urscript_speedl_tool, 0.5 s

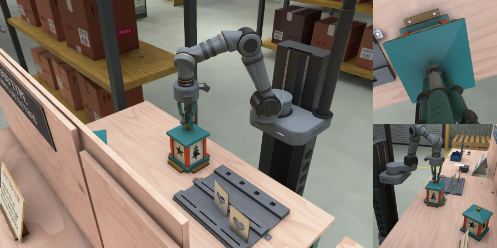R -13 730 1114, 1 100 1, -92 0 40, 20. Base. Camera 914, -1 54 84, 100 3 0

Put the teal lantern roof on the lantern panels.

speedl(in_tool([0.000, 0.000, 0.024, 0.00, 0.00, 0.00]), a=5)
rq_move(241)
set_base([0.000, 0.000, 0.000])
